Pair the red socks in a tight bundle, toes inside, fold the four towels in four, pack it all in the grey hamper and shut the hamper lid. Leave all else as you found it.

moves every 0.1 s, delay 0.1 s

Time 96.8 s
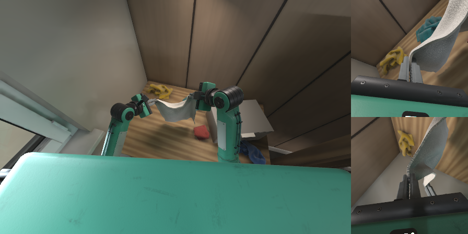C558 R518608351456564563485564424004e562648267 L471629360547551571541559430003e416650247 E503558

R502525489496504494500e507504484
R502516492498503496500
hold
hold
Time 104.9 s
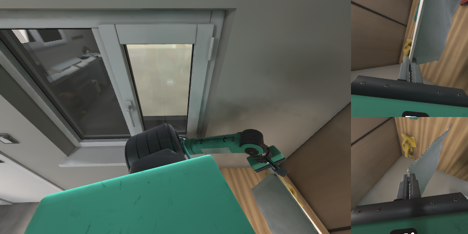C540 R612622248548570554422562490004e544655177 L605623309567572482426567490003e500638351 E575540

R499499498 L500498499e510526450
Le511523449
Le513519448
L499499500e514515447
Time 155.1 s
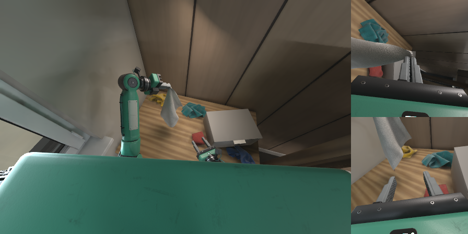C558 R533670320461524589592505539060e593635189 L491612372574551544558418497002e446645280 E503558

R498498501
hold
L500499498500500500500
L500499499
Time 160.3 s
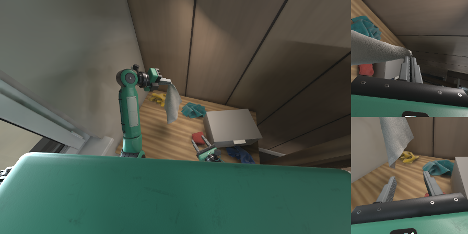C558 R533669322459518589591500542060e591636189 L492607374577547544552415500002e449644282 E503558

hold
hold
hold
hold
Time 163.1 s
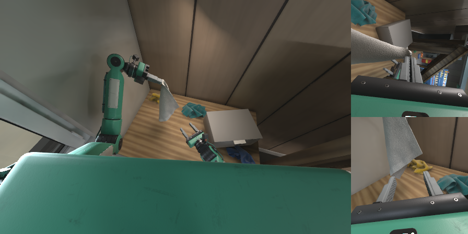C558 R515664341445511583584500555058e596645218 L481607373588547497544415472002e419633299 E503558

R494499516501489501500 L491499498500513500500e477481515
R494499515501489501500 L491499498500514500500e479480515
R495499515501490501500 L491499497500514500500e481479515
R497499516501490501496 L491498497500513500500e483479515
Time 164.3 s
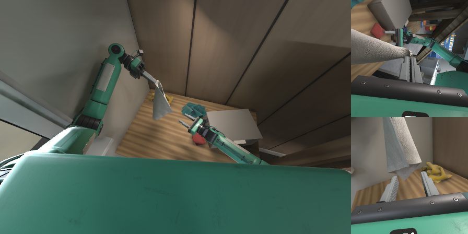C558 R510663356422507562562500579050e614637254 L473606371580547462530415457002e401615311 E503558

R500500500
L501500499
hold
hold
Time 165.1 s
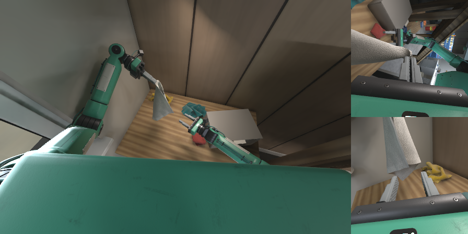C558 R510663356422507562562500579050e614637254 L473607372580547462530415457002e402616311 E503558

hold
hold
hold
hold
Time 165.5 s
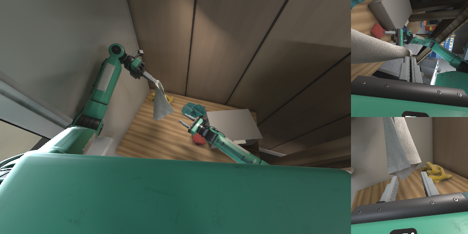C558 R510663356422507562562500579050e614637254 L473607372580547462530415457002e402616311 E503558

hold
hold
hold
hold
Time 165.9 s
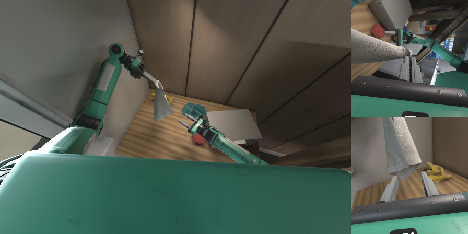C558 R510663356422507562562500579050e614637254 L473607372580547462530415457002e402616311 E503558

hold
hold
hold
hold
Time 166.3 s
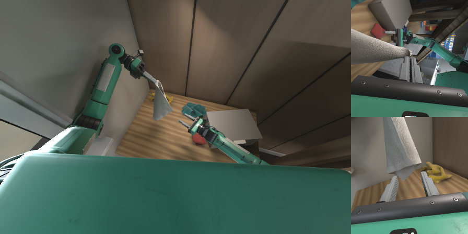C558 R510663356422507562562500579050e614637254 L473607372580547462530415457002e402616311 E503558

R494500506500499501500
R488501513501497501500
R484501517501496501500
R484502516501495501500
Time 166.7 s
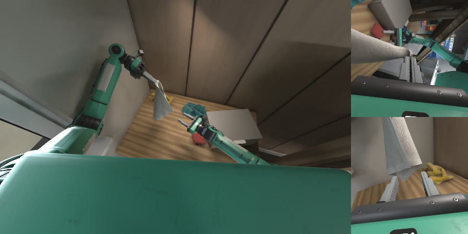C558 R508664359421506560561500580050e612637258 L473607372580547462530415457002e401616311 E503558

R483501515501496501500
R484501513501496501497
R483500512500497501497
R482500512500498500500
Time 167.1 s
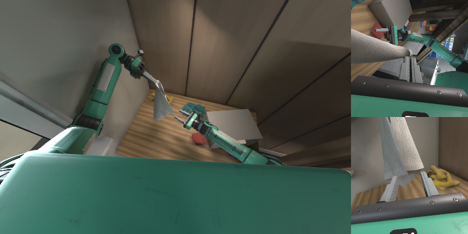C558 R501665365417503555556500583047e606637267 L473607371580547462530415457002e402616310 E503558

R480500512
R481500512500499500492
R485500509
R490499505
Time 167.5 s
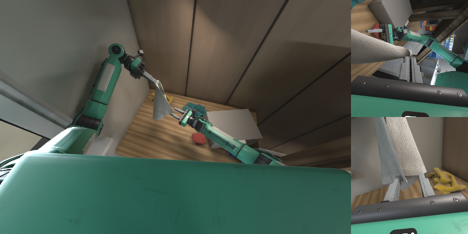C558 R493665370416503554554500584039e600637274 L473607371580547462530415457002e402616310 E503558

R496499501
hold
hold
R500499499500500500487
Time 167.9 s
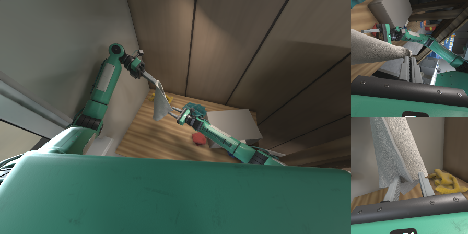C558 R490665372415503553553500585039e597637276 L473607371580547462530415457002e402616310 E503558

hold
hold
hold
R501499499500500500486
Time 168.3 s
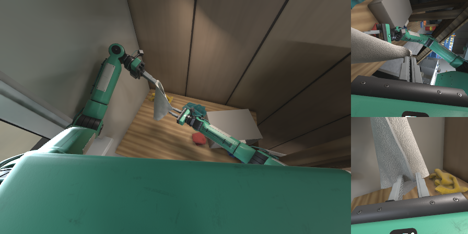C558 R490665372415503553553500585026e597637276 L473607371580547462530415457002e402616310 E503558

hold
hold
hold
R500499499501500500494
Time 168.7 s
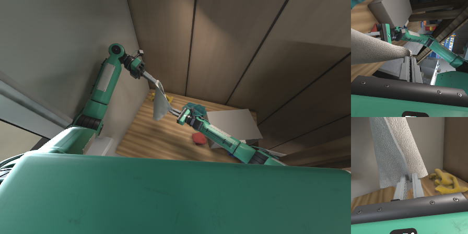C558 R490665372415503553553500585012e597637277 L473607371580547462530415457002e402616310 E503558

R500499498501500500494
R500499498500500500500
hold
hold
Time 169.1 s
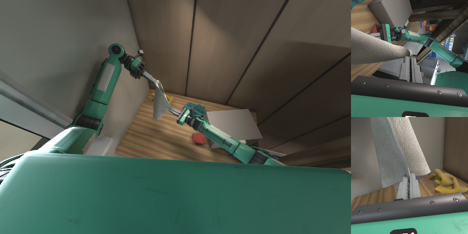C558 R490665372415503553553500585004e597638276 L473607371580547462530415457002e402616310 E503558

hold
hold
hold
hold
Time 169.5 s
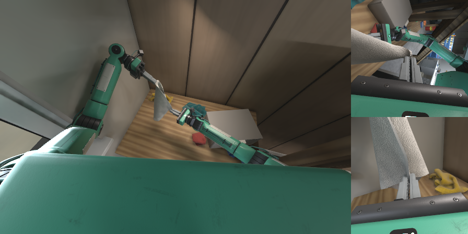C558 R490665372416503553553500585004e597637276 L473607371580547462530415457002e402616310 E503558

hold
hold
hold
hold
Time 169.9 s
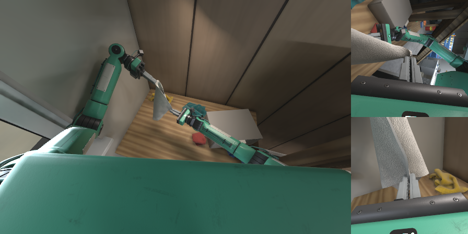C558 R490665372416503553553500585004e597637276 L473607371580547462530415457002e402616310 E503558

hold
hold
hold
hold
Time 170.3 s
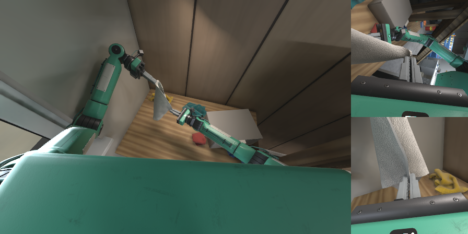C558 R490665372416503553553500585004e597637276 L473607371580547462530415457002e402616310 E503558

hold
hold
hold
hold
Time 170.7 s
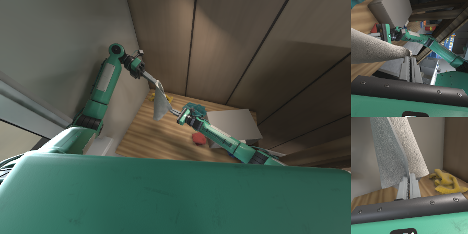C558 R490665372416503553553500585004e597637276 L473607371580547462530415457002e402616310 E503558

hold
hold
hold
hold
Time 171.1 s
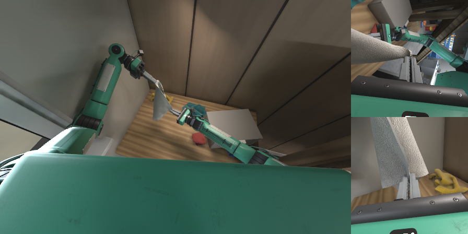C558 R490665372416503553553500585004e597637276 L473607371580547462530415457002e402616310 E503558

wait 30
R501499499
hold
hold
R501499498
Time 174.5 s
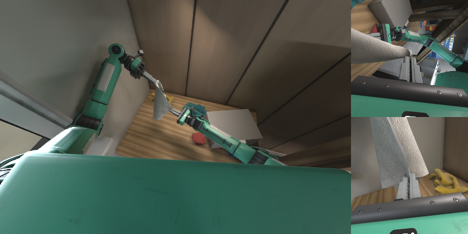C558 R490665372416503553553500585004e598637276 L473607371580547462530415457002e402616310 E503558

hold
hold
hold
Le507502501
Le518508501
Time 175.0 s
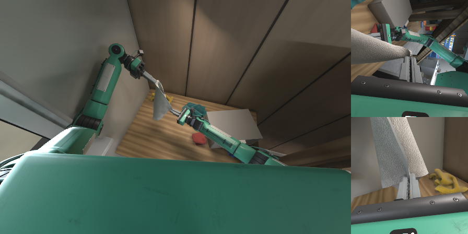C558 R490665372416503553553500585004e598637276 L473607371580547462530415457002e402616310 E503558

Le527512501
Le531513501
Le529510501
hold
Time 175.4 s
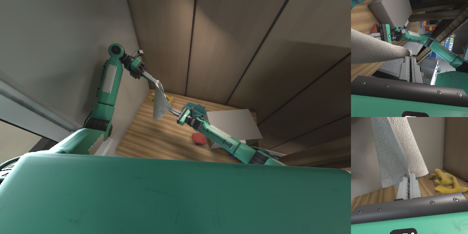C558 R490665372416503553553500585004e598637276 L473607371580547462530415457002e411620310 E503558

hold
hold
hold
hold
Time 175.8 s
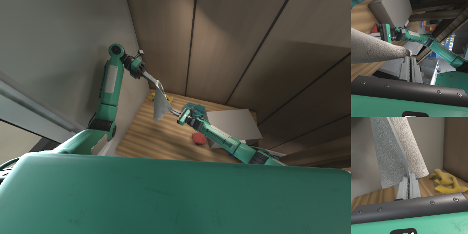C558 R490665372416503553553500585004e598637276 L473607371580547462530415457002e415622310 E503558

hold
hold
hold
hold
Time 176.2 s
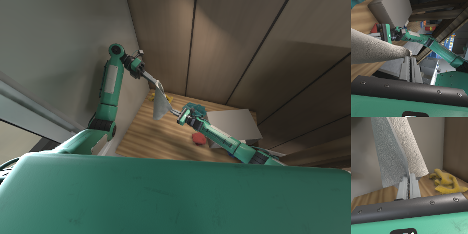C558 R490665372416503553553500585004e598637276 L473607371580547462530415457002e414622310 E503558

hold
hold
hold
hold
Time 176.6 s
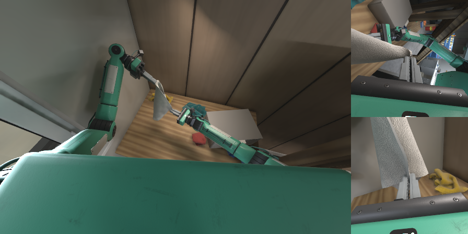C558 R490665372416503553553500585004e598637276 L473607371580547462530415457002e414622310 E503558

hold
hold
R504499497504505496500 L500500497500494497500e494505493
R509498495507509492500 L500501496499488495500e485510483
R511498492508511490500 L499502494499485494500e479512478
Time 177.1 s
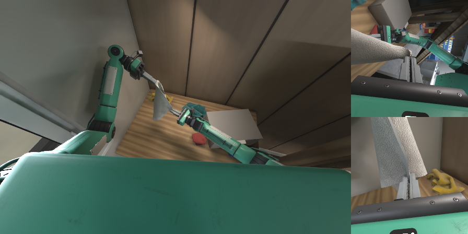C558 R491665371418504557557495582004e597638274 L473607371583545466531414459002e413623308 E503558

R511497493509511490500 L499502494499486494500e479511477
R511498493509511490500 L500504495498486494500e486514476
R511497494509511490500 L501504496498485493500
R511497494509512490500 L501504496499485493500
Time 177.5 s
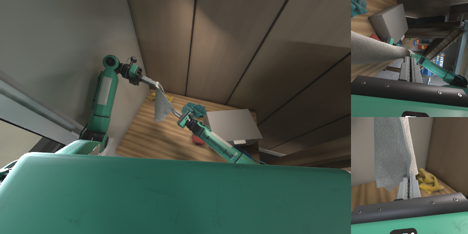C558 R496665369429508570567477571003e596643263 L473609370591538484531411468002e406628299 E503558

R511497493509512490500 L501505496499485494500
R511497492509511490500 L500505495498485494500
R511496493509511490500 L500506495498485494500
R510496493509511491500 L501506495498486494500
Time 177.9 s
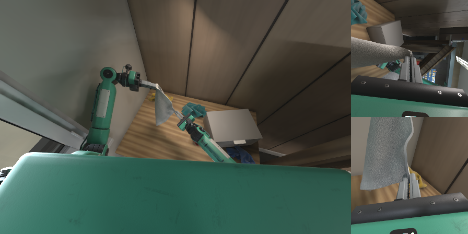C558 R501664367442508581572458556003e588649249 L473611369595530504530408476002e406636287 E503558

R510496493508512491500 L500506495498486494500
R511496493506512490500 L499506495497485494500
R511496492504512490500 L498507495495485494500
R511495492503511491500 L498508496493485494500
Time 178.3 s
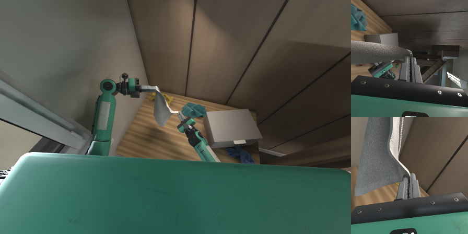C558 R505663364457506590572443539003e574652234 L473614367595523523526405486002e409643274 E503558

R511494492503511491500 L497509496493485494500
R511493493503511491500e466498477 L495509496493486494500
R510493492502511491500e462496477 L494510495493486494500
R510492492502512491500e456493477 L494511496492485494500
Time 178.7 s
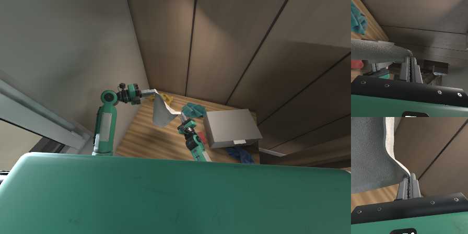C558 R510661362472507596569432525003e561652223 L471618366590518540519402500002e413647262 E503558

R510492491502511491500e456491479 L494511496492485495500
R509491491500509491500 L493511495492486496500
R509491492497508491500 L494512495491487497500
R510490492494505492500 L494513496489488499500
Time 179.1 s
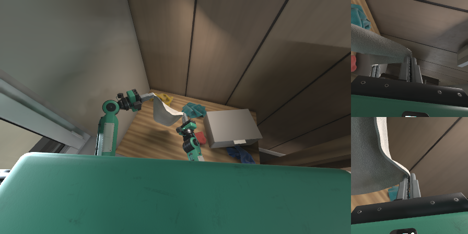C558 R514658359487510599562423516003e548649215 L468623365581518556511402515002e419650251 E503558

R509490491490502492500 L495515496487489501500e510502488
R508490491488501492500 L494515496486489502500e510502491
R506489491488501493500 L493516495486490502500e510502492
R505489491489501493500 L493515495486490502500
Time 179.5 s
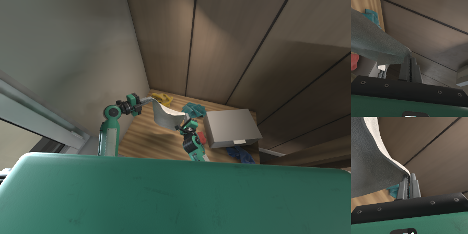C558 R516654355493525597554419525003e562651219 L464630363571529564508406534002e422651244 E503558

R504489491489500493500 L493515495486490502500
R503490492488497493500 L495513495487491504500
R504492493487494494500 L497512495488493506500
R503493494486492494500 L498511495489494508500
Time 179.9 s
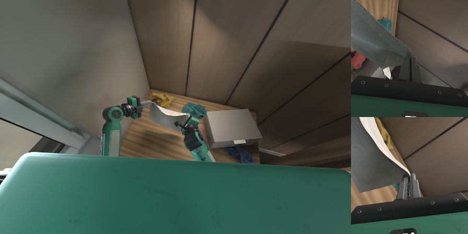C558 R518650352494541591545420539003e569652225 L462636362561545566506415552002e427652242 E503558

R503493494486491494500 L498511495489495508500
R502492493486491495500 L497511495489495508500
R502493493486491495500 L497510495489495509500
R501493494486491495500 L497509496489495509500
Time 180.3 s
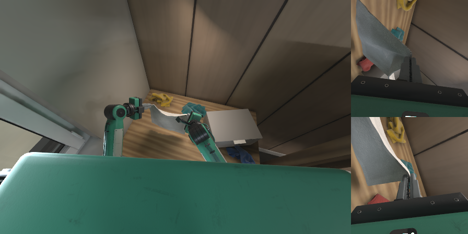C558 R519647349487559580532426559003e576652235 L461641360550561562511425565002e427652245 E503558

R501493494486491494500 L498509496489495508500
R501494495486492495500 L499508496489495508500
R501495495487492495500 L499507495490495508500
R500496496492495497500 L499504496493497505500
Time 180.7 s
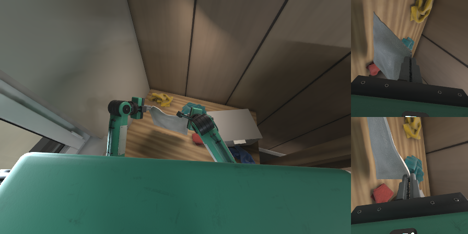C558 R519645347483574565518438576003e578651247 L460645358538575554514437577002e429652250 E503558

L500501498497499502500
hold
R500499499500500500500
hold
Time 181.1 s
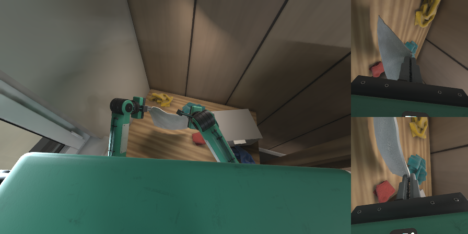C558 R519644347483578561515441580003e578650252 L460645358534578552514441580002e429652252 E503558

hold
hold
hold
hold
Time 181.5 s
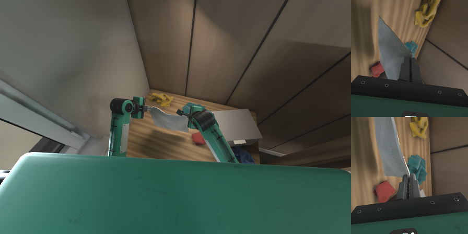C558 R519644347483578560515441580003e578650252 L460645358534578552514441580002e429652252 E503558

hold
hold
hold
hold
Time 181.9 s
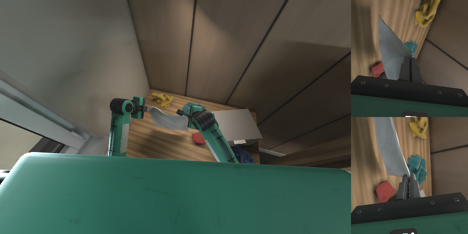C558 R519644347483578560515441580003e578650252 L460645358534578552514441580002e429652252 E503558

hold
R498505485498500499500 L495506486498501500500
R495511473496501499500 L489512475496501500500
R494515472496501499500 L488516473495501499500
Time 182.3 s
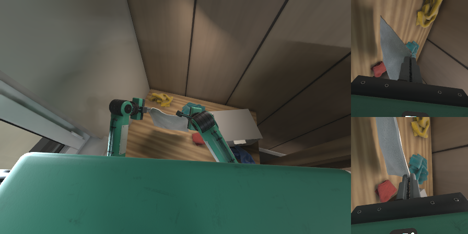C558 R518646343484579559514443581003e578651250 L458647354535579550515443581002e428652250 E503558

R495516480495501499500 L491517481495501499500
R499520491493501500500 L496520492493501500500
R501522500492501501500 L500522501492500501500
R502522507493500501500 L502522507492500502500
